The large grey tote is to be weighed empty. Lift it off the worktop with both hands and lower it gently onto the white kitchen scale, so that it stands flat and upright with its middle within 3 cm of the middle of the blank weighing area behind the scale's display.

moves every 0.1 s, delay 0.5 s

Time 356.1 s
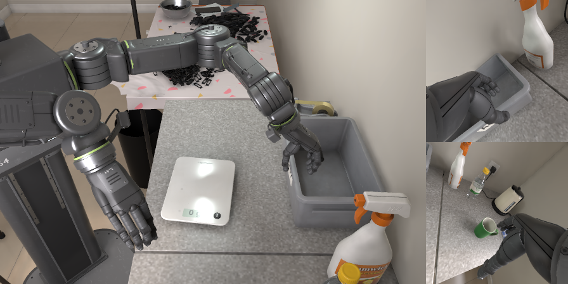C542 R465627343500600500569500428081t513490603i518589604m503590605r489590602l476588586e384560324 L547648392491599491400491503042t513488605i518433605m503434605r490433602l477431592e498610467

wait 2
Re501502500 L498506500e500497500
L498515500e499496500
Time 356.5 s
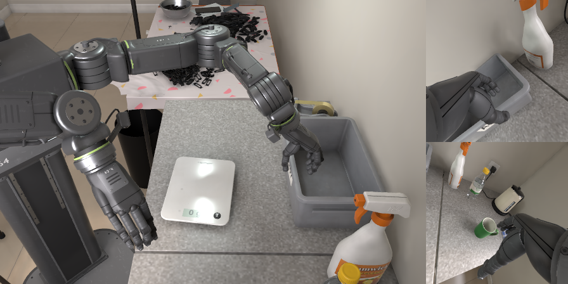C542 R465627343500600500569500428081t513490603i518589604m503590605r489590602l476588586e384560324 L547648392491599491400491503042t513488605i518433605m503434605r490433602l477431592e497610467

L498525501
L498530501
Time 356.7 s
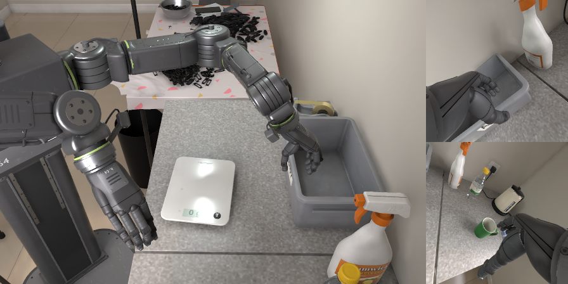C542 R465627343500600500569500428081t513490603i518589604m503590605r489590602l476588586e384560324 L547648392491599491400491503042t513488605i518433605m503434605r490433602l477431592e497610467

L496530501
L493525500
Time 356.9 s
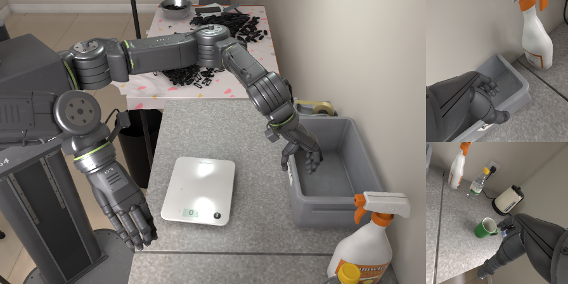C542 R465627343500600500569500428081t513490603i518589604m503590605r489590602l476588586e384560324 L547648392491599491400491503042t513488605i518433605m503434605r490433602l477431592e497610467

L487516499
L481509498500501500500
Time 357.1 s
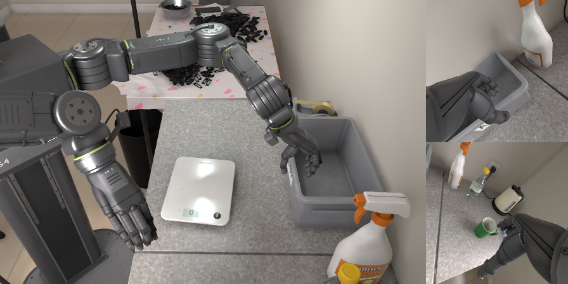C542 R465627343500600500569500428081t513490603i518589604m503590605r489590602l476588586e384560324 L547652392491599491400491503042t513488605i518433605m503434605r490433602l477431592e497609467

L475503496
L470501494500502500500
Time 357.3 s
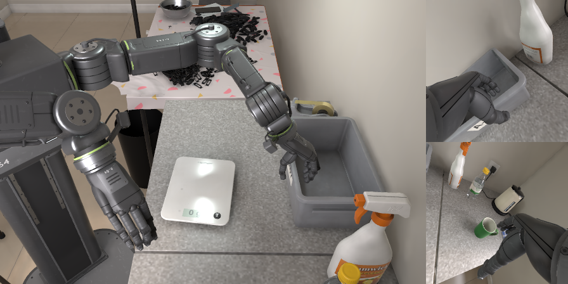C542 R465627343500600500569500428081t513490603i518589604m503590605r489590602l476588586e384560324 L546658392491599492400491503042t513488605i518433605m503434605r490433602l477431592e497611468

L464499492500503500500
L459499489500504500500
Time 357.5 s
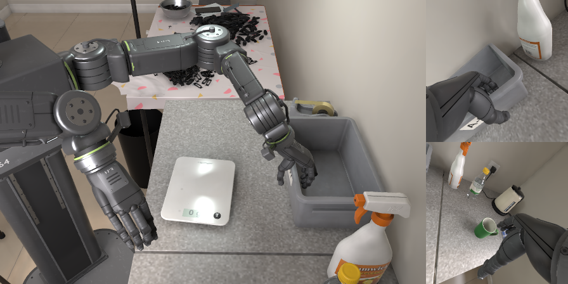C542 R465627343500600500569500428081t513490603i518589604m503590605r489590602l476588586e384560324 L545662392491599491400491503042t513488605i518433605m503434605r490433602l477431592e497612468

L455499488500505500500m500501501e502496496
L453499487500505500500e503493494
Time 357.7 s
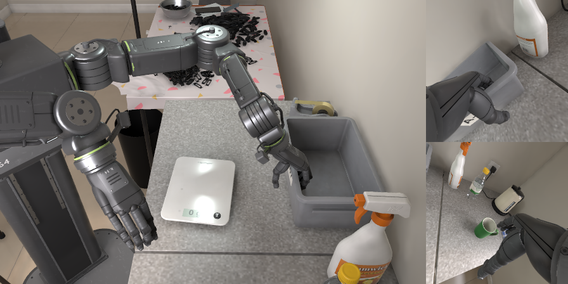C542 R465627343500600500569500428081t513490603i518589604m503590605r489590602l476588586e384560324 L541663392491599491400491504042t513488605i518433605m503433605r490433602l477431592e497612469

Re501500500 L454499488500504501500e503488492
L458499489500504501500e503489490
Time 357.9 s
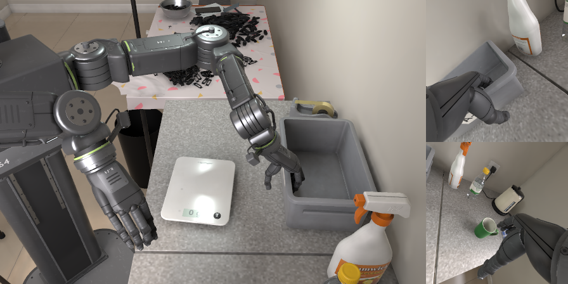C542 R465627343500600500569500428081t513490603i518589604m503590605r489590602l476588586e384560324 L536663390491599492400492505042t513488605i518433605m503433605r489433602l477431592e497612469

L465499491m500500499e503489490
L472499493500503500500e502489489
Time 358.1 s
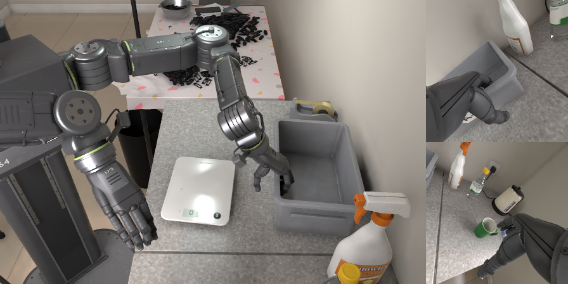C542 R465627343500600500569500428081t513490603i518589604m503590605r489590602l476588586e384560324 L528663388491599492401492508042t513488605i518433605m503433605r489433602l477431592e497612469

L480499495e502490492
L486499496
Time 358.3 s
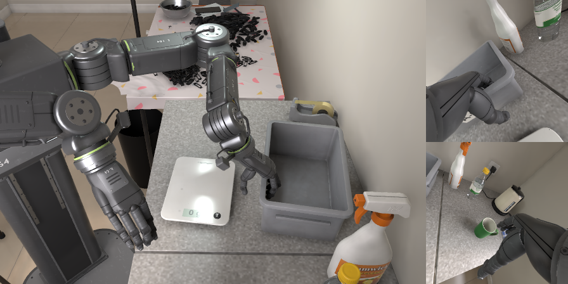C542 R465627343500600500569500428081t513490603i518589604m503590605r489590602l476588586e384560324 L520663386491599492401492511042t513488605i518433605m503433606r489432602l477431592e497610468

hold
hold
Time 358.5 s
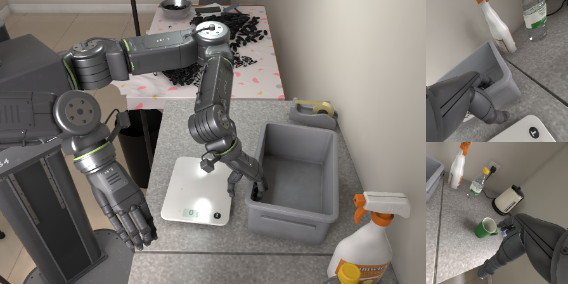C542 R465627343500600500569500428081t513490603i518589604m503590605r489590602l476588586e384560325 L514663384491599492401492513042t513488605i518433605m503434606r489432602l477431592e498608467

L498499500
hold
